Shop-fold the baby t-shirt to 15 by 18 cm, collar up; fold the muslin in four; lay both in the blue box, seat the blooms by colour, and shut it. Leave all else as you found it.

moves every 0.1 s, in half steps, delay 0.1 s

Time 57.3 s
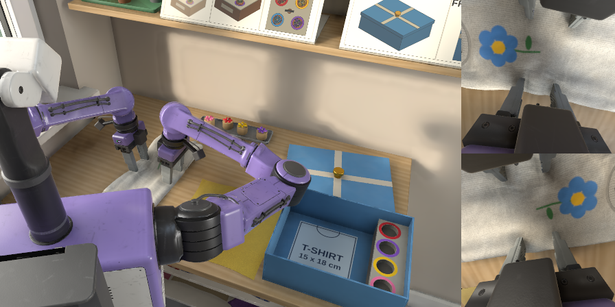C540 R459708475488599506542500591048e536670429 L433708487513599494458500409046e372638427

hold
R498502501500500500496 L500504500500500500496
hold
R498502501500500500495 L500504500500500500496
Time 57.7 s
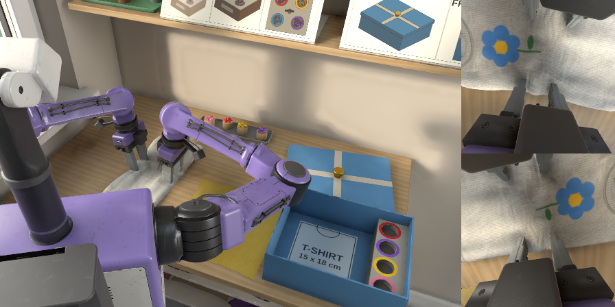C540 R459708475487599506542500591042e536670429 L433708487513599494459500409042e371638427

hold
R500502500500500500496 L498504501498500501496
hold
hold
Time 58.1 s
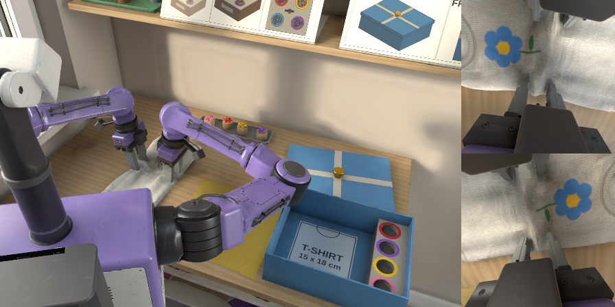C540 R459708475488599506542500591033e536670429 L433708486513599494459500409034e371638427

L500504500
hold
R500502500500500500496 L500504500500500500495
hold
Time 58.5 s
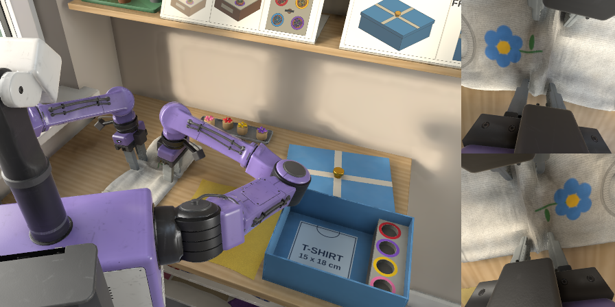C540 R459708475487599506542500591030e536670429 L433708487513599494459500409030e372638427

R500502500500500500496 L500504500500500500496
hold
R500504500500500500496 L500504500500500500496
hold
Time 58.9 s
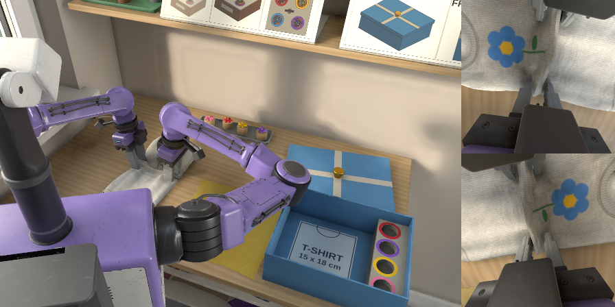C540 R459708474487599506542500591022e536670429 L432708487513599494459500409022e372638427

R500504503500500500496 L500504500500500500496
Re497508500
R500504503500500500495 L500506500500500500495
hold
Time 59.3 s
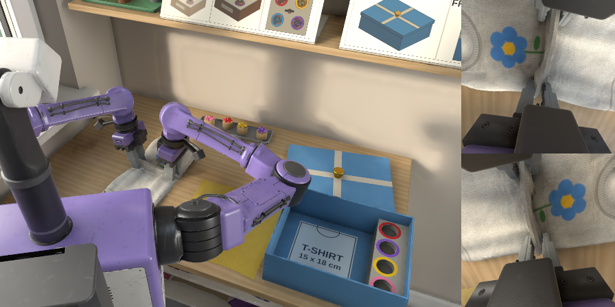C540 R459708475487599506542500591014e536671429 L432708486513599494459500409014e371638427

hold
hold
R500504500
R500504500500500500496 L501504502498500501496
hold
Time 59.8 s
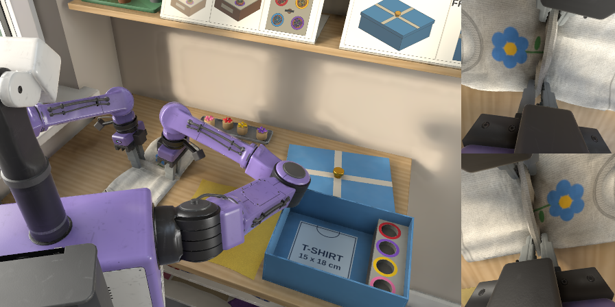C540 R459708475488599506542500591011e536671429 L432708486513599494459500409012e371638427

hold
hold
hold
R501504502498500501495 L500506500501502502494
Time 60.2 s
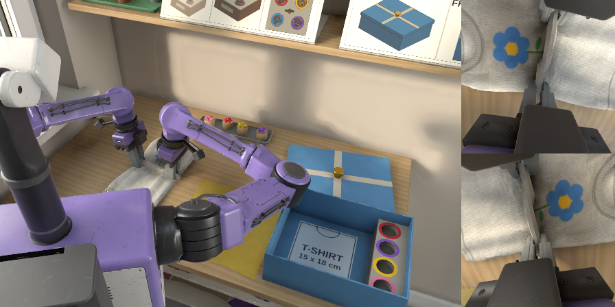C540 R459708475488599506542500591011e536671429 L432708486513599494459500409012e372638427

R501504502498500501495 L500506500501502502494
hold
R500502503500500500500 L501506502500500500500
hold
hold
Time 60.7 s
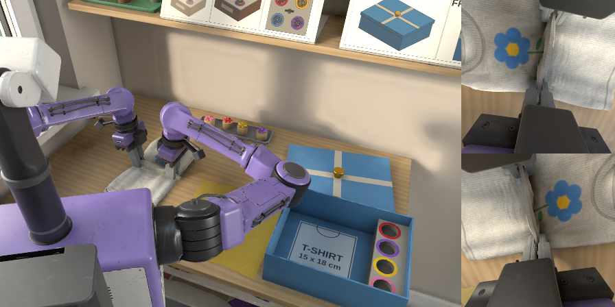C540 R459708475487599506542500591007e536671429 L433707486513599494458500409008e372638427

hold
L500504500
R501498502 L501502502
R501494502 L501496502
R501490502 L501492504
R500484503 L503486503
R500480503 L501482502
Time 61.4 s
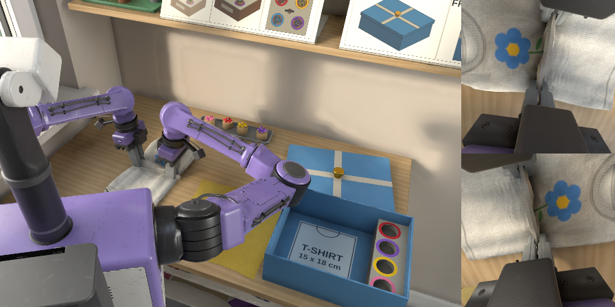C540 R459707475487599506541500591007e536670429 L433707487513599494458500409008e372637427

R501478504 L503478503
R503476507502500499500 L502476506502500499500
R506474511504502499500 L503474510504498499500
R506472513507502497500 L506470513506498498500
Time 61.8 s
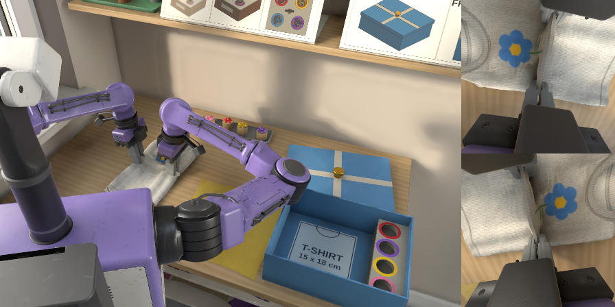C540 R459704476487599506541500591007e536669430 L433704487513599494458500409008e373636427

R507468515509502495500 L507468518509498495500
R508464519511502494500e493492508 L509466518509498495500
R509462521511502494500 L509464521512498496500e497490497
R509462524512502496500 L510462522513498494500
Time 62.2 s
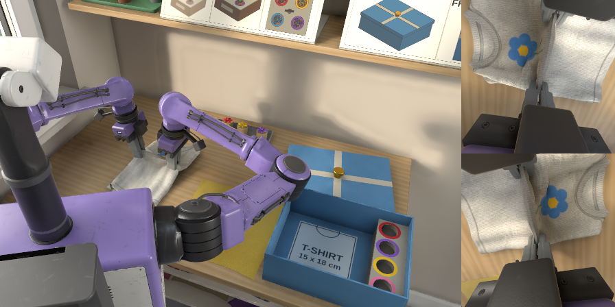C540 R460699478490599510542495591007e535667431 L434699490515599498459505409008e373634426

R510462522513502494500 L510460522513498494500
R510462522513502494500 L510460525513498494500
R510462522513502494500 L510462522513498494500
R510462522513502494500 L510462522513498494500
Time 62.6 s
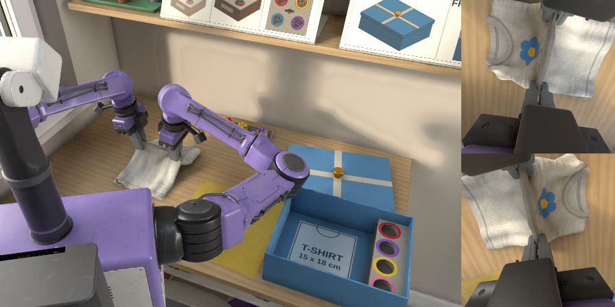C540 R462693481492598517543488590007e535665432 L436693493517598505460512409008e373633426

R510464522513502494500 L510464522513498494500
R509462521513502494500 L510462522512498493500
R510462522512502496500 L510462522511498494500
R509460524513502494500 L510462522511498494500
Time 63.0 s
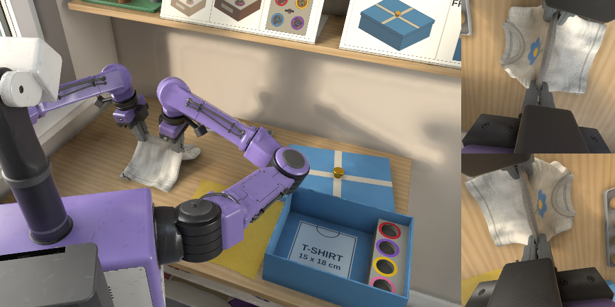C540 R463688485495597523543481588007e534662433 L437688497520597512461519410008e373631425

R510460525513502494500 L512460524513498494500
R510460525513502494500 L510458525513498494500
R512458524513502494500e489490509 L510458525515498493500
R512458524513502494500 L510458525513498494500
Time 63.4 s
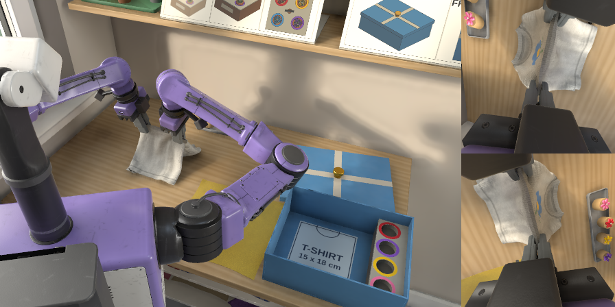C540 R465683488498596529543475587007e534661434 L439683500523596517463525411008e374629424

R512460524513502494500 L510460525513498494500
R510462522512502493500 L509462524513498494500
R509464521511502494500 L509464521512498496500
R508466519511502494500 L509468518511498494500
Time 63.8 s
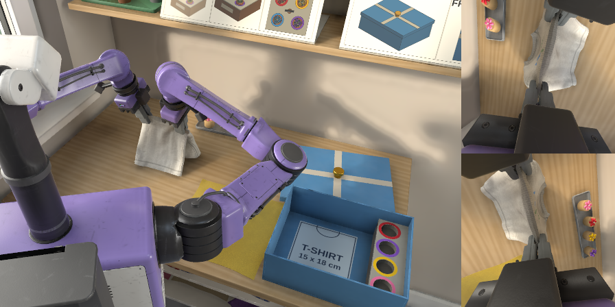C540 R467676492502594535543468584007e533658435 L440676504526594524464532412008e375627424

R507472518509502495500e501480502 L508470517509498495500
R507476515507502497500e504478499 L507476515509498495500
R506482511506502498500 L504482512
R505486509 L503486507
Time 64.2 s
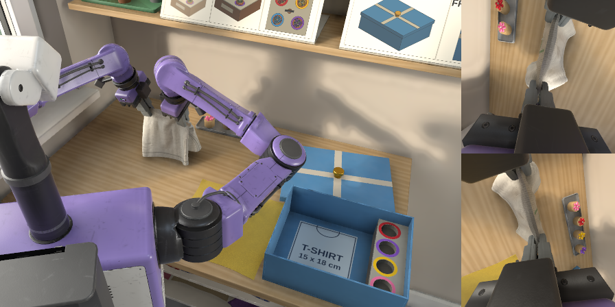C540 R468672494504592539543463582007e532656435 L441672506527592528466537413008e376627423

R504490505504500499500 L502490506
R501496502
R500498500
L500500500
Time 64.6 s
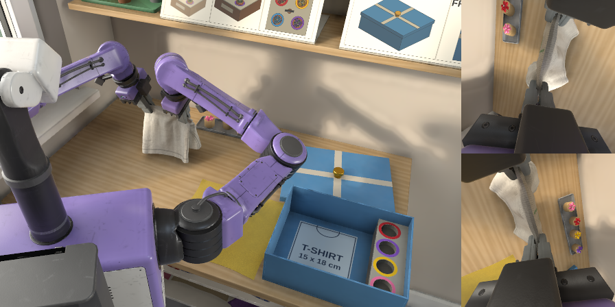C540 R468671495505591541543461581007e533655435 L442671507528591530467538414008e377627423

hold
hold
hold
hold
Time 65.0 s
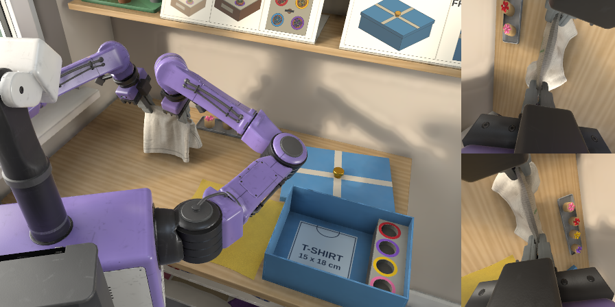C540 R468671495505591541543461581007e533655435 L442671507528591530467538414008e377627423

hold
hold
hold
hold
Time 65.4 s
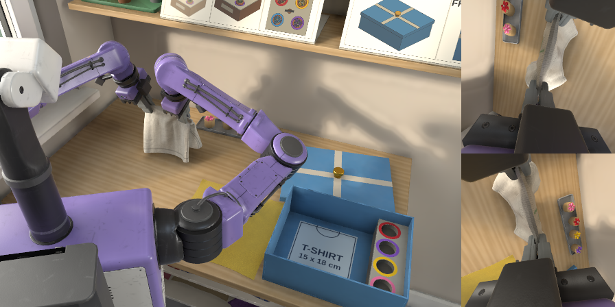C540 R468671495505591541543461581007e533655435 L442671507528591530467538414008e377627423

hold
hold
hold
hold
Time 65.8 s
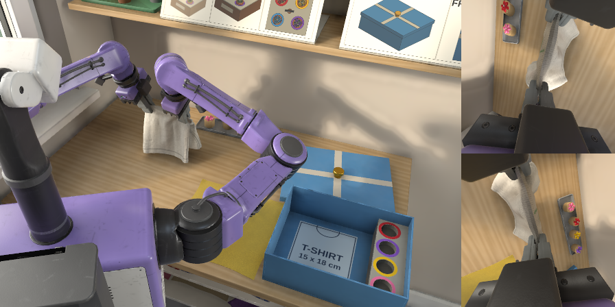C540 R468671495504591541543461581007e533655435 L442671507528591530467538414008e377627423

hold
hold
hold
hold
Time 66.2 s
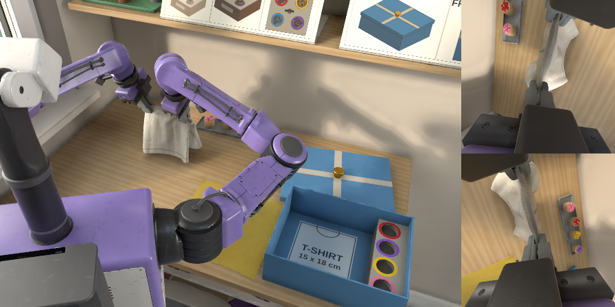C540 R468671495504591541543461581007e533655435 L442671507528591530467538414008e377627423

R499500498 L499502498
R497502497 L499504496502500499500
R497506493 L497506493
R496510488502500499500 L494508489
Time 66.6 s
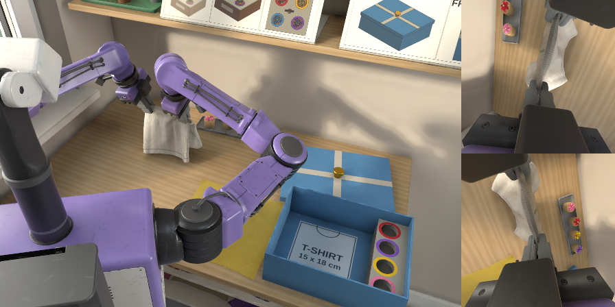C540 R468671495504591541543461581007e533655435 L442671507528591530467538414008e377627423

R493512485 L491510486503500500500
R492514481 L491512482503500500500
R491514479502500499500 L491512479
R490512478 L490512478503498497500
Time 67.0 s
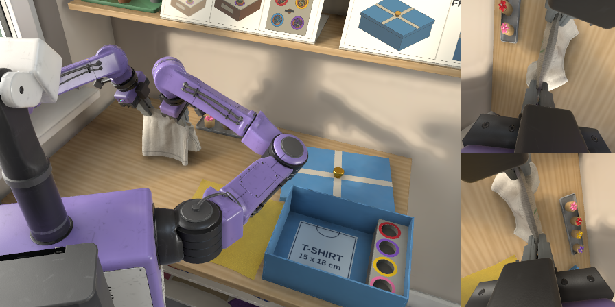C540 R467672493505591542543461581007e533655435 L441672505528591531466539414008e373625423

R488512476503502497500 L488512476
R489512473 L489512473
R486512470 L486512470502500499500e458482493
R488510469503500500500 L486512467
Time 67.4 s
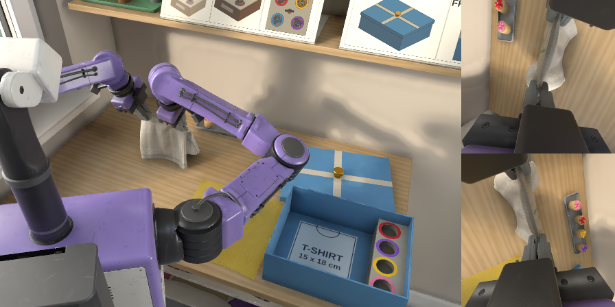C540 R466675489506590543543459580007e534655434 L439675501529590532468541415008e366621421

R486512467e502502496 L485512466502500499500
R486514467e499506498 L485512466
R485516466 L485516466
R484520464 L484520464
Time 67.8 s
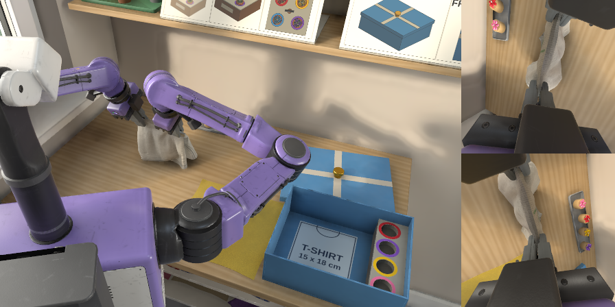C540 R464676485506590543543458580007e534655433 L437676496529590533468542415008e361618420

R483524463 L483524463
R481528461 L481528461
R481530461 L481530461498500501500
R483532463497500500500 L483532463
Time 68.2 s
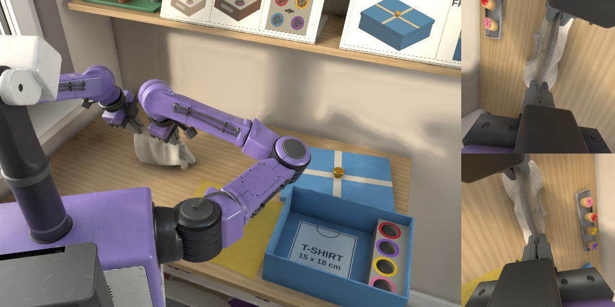C540 R461680479506590544543458580007e535656433 L435680491529590533468542415008e356615418

R484532464 L484532464
R486530467 L486530467
R489524473498500501500 L489522473497500500500
R492516481 L492516481
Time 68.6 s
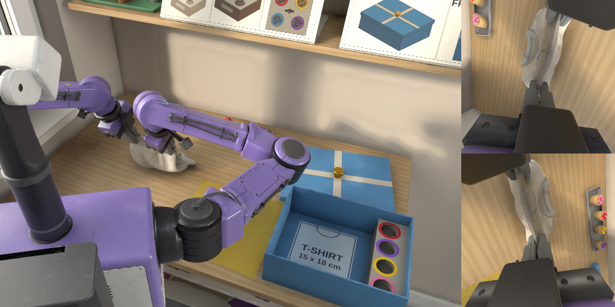C540 R459685474506590543543459580007e535657433 L432685486529590532468541415008e353614416

R496510488 L496510488
L496506495
hold
R499500498
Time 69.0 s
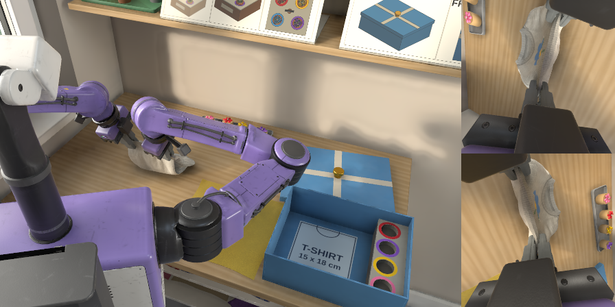C540 R458686472505590542543460581007e535657433 L431686484529591531468540414008e352614416

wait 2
R499502498 L500502497
R498504494 L498504494
R495508491498500501500 L496508488498500501500
R493512485e497510503 L493512485e490504498
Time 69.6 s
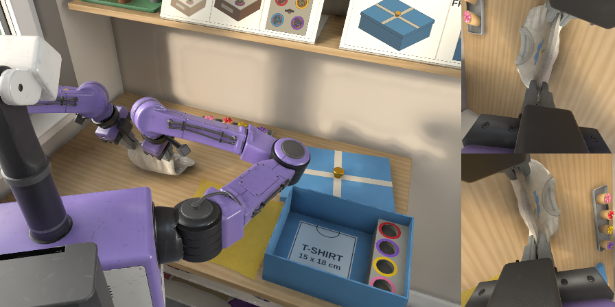C540 R458687472505590542543460581007e535657433 L431687484529591531467540414008e352614416

R491518479496500501500 L491516479497500503500
R488522476496498501500 L488522476497502503500
R487526472494498502500 L487526472494502502500
R485528469494498502500 L486528470494502502500
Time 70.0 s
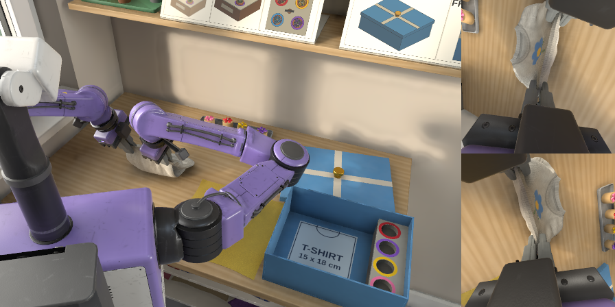C540 R456689469505591541543461581007e534658433 L430689481528591530467538414008e351614416

R485528466494500502500 L486528467494500502500
R485528466493500503500 L485528466494500502500
R486526467493500503500 L485528466493500503500
R486526467493498503500 L485526469493502503500
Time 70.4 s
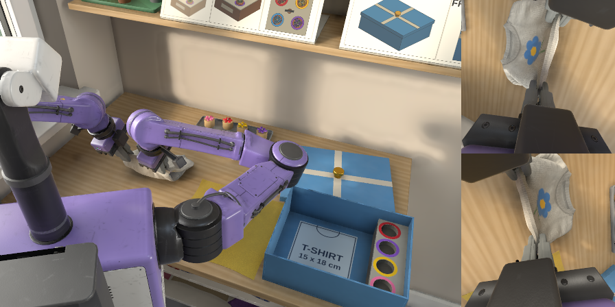C540 R454693465503592538543464583007e534659434 L428693477527592527466536413008e349614415

R486524470493498503500 L486524470493502503500
R486524470493498503500 L486522470493502503500
R486522470491500505500 L486522470491502505500
R486522470491498505500e496516501 L486522470491500505500
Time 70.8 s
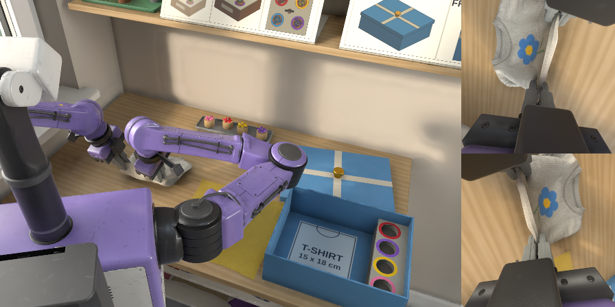C540 R452697459501594534543469585007e534661434 L426697471525594523464531412008e348614414

R487522472491498505500 L486522470489502506500
R487522472491498505500 L487522472488500504500
R489520473490498503500 L489520473490502503500
R489516473490500503500 L489518473490502503500
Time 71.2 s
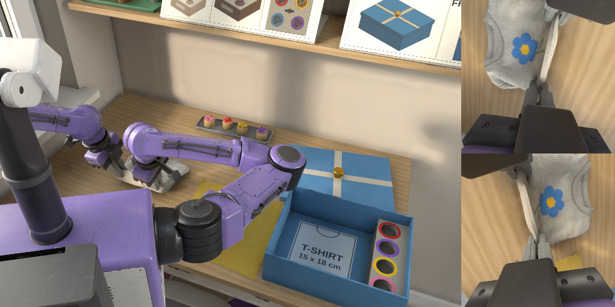C540 R450700456499595530543473586007e533663434 L424700468523595519463526411008e347614414

R488514476493500503500 L488514476493502503500
R490512478493500503500 L490512478493500503500
R490510478493498503500 L491510479493500503500
R491508479493498503500 L491510479
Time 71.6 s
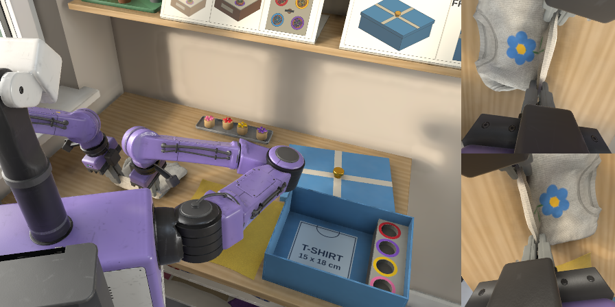C540 R448703452497597526544478587007e533664434 L422703464521597514462521410008e346614414

R492508481 L492508481494502502500
R492508483494500502500 L493506482494502502500
R494506487 L494504487
R495504491 L496504488
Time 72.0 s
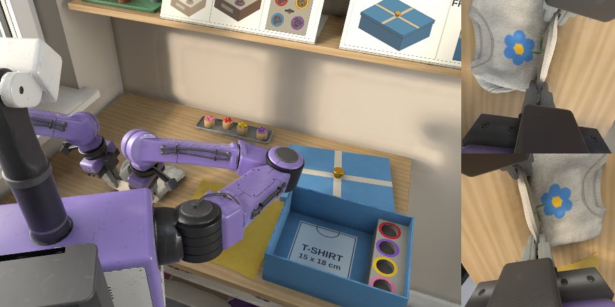C540 R447704449495597523543481588007e532664434 L421704461521597511462519410008e345614414

R498502494
L497502497498500501500
hold
hold
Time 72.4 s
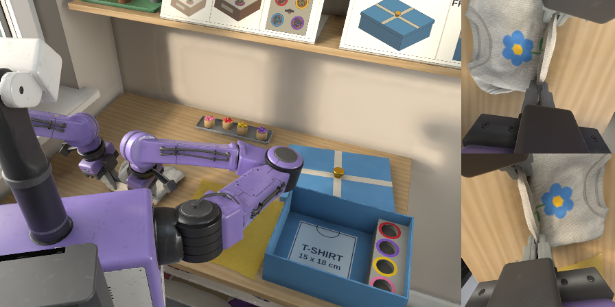C540 R447704448495597522544483588007e532664435 L420704460520597510461517410008e345614414

hold
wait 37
Re500492500
Re503474500
Re506452501
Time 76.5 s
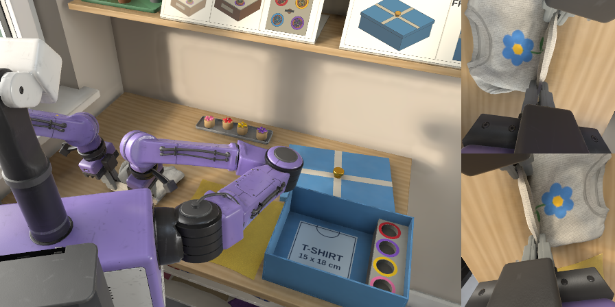C540 R447704448495598522544483588007e532663435 L420704460520598510461517409008e345614414

Re510436500
Re507432497
Re505428496
Re502434496
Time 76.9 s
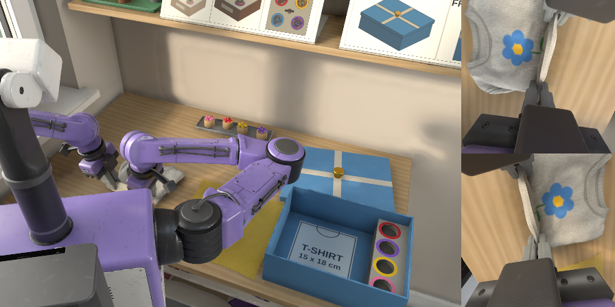C540 R447704448495597522543482588007e533654435 L420704460520598510461517409008e345614414

Re501432494
hold
hold
hold
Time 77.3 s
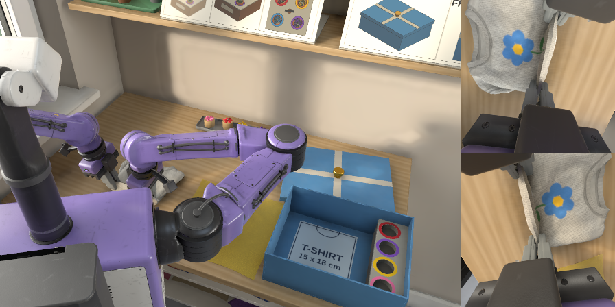C540 R447704448495597522543482588007e533647434 L420704460520598510461517409008e345614414

hold
hold
hold
R500500500500500500505 L499500498500500500504
hold
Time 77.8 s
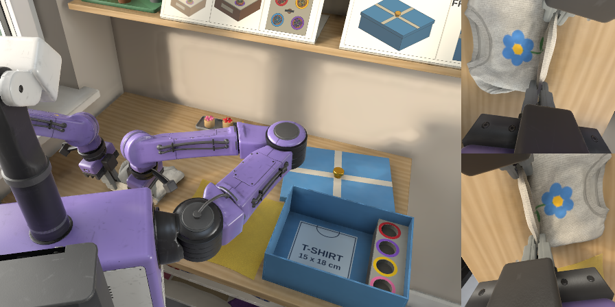C540 R447704448495597522543483588007e533645434 L420704460520598510461517409008e345614414

R500500500500500500513 L500500500500500500512
L500500500
hold
hold
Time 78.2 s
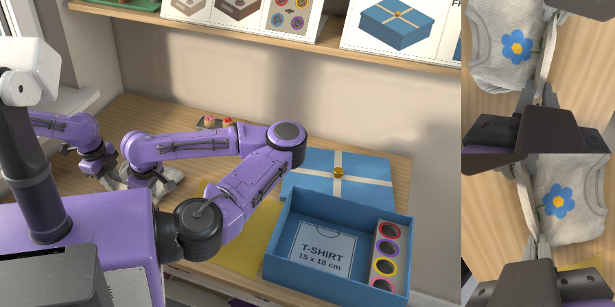C540 R447704448495597522543482588020e533645434 L420704460520597510461517409020e345614414

hold
hold
R499500498500500500505 L500500500500500500505
R499498498 L499498498
R499496496500500500503 L499496496500500500503
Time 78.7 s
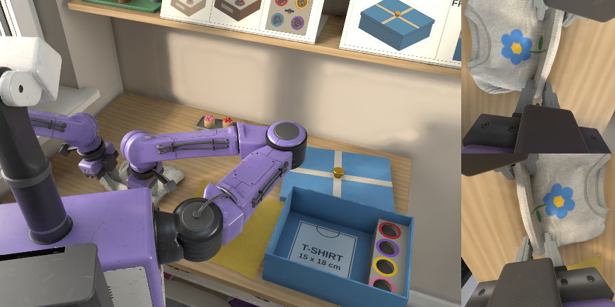C540 R447704448495597522544483588025e533645434 L420704460520598510461517409025e345614414

R498492494 L498492494e492500496
R497490493 L497490493
R494486489498498501500 L495486491
R494484487497498503503 L496484488498500501503
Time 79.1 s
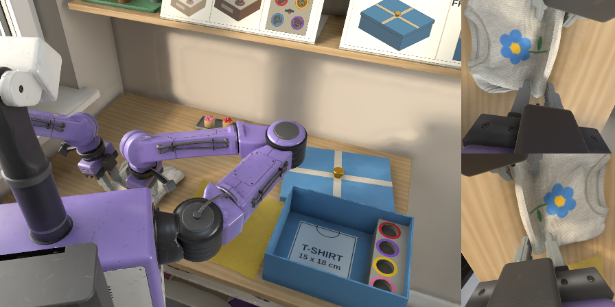C540 R446703447495597522544483588028e533644434 L420703459520598510461517409028e344614413

R493482485 L493482485497500503500
R495480484494500502500 L493480482494500502500
R492480483494500502500 L492480483493502503500
R493478485493500503503 L493478485493502503503
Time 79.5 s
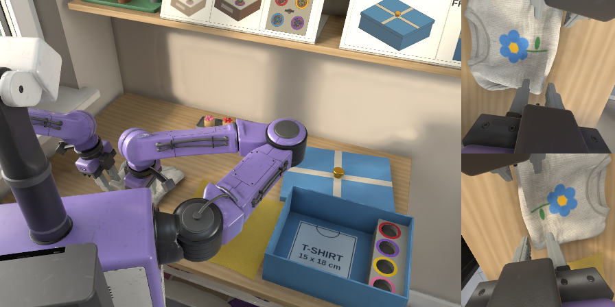C540 R446701445494598520543484589031e533643434 L419701457519598509461516409031e343613412

R493476488493498503500 L494476487493502503500
R495474491491498505500 L497474490491500505500
R498472494490498503500 L499472496489502506500
R500470500488498504505 L501470502487502506505
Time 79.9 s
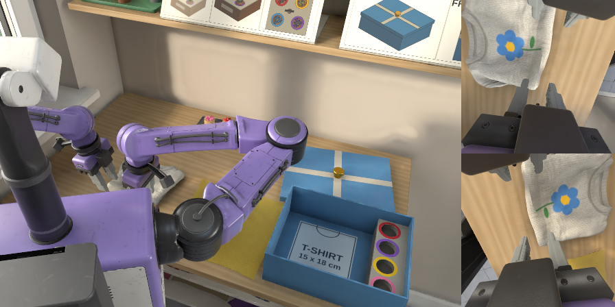C540 R444697443492598517543488590034e533642433 L418698455517598505460512409034e343611411

R502468506487498506500 L505468506487502506500
R503470510487498506500 L505470509487502506500
R506472513487498506500 L506474511488502504500
R509478514488498504500 L504480515490502503500
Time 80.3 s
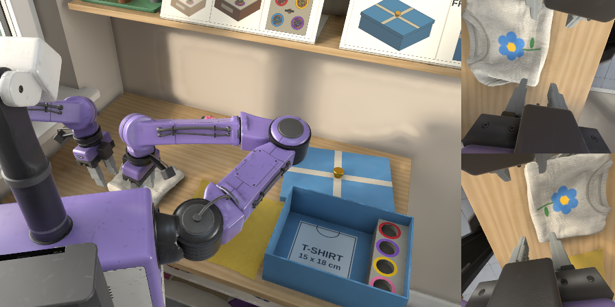C540 R445692444489599509542496591039e534641432 L418693456514599498459504409039e346611412

R511484517493494503500 L502486519
R515490519494490502500 L499492527
R519492520496484501500 L497496531499500498500
R525492521497478500500 L496498537
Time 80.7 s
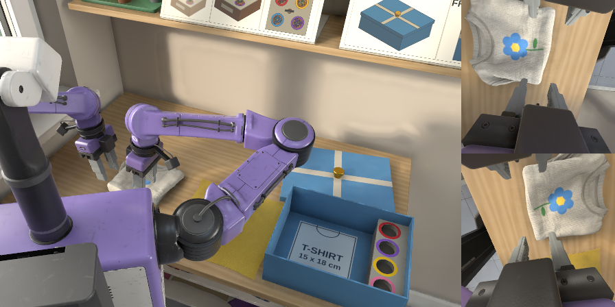C540 R446690446487599505539501592039e536641430 L419690459513599494458500409039e348612414

R530492524499470498500 L496498542499500496500
R534494526500464497500 L497498547499500496500
R537494529499460496500 L496496549498500494500
R538496531499456496500 L496498552498500494500
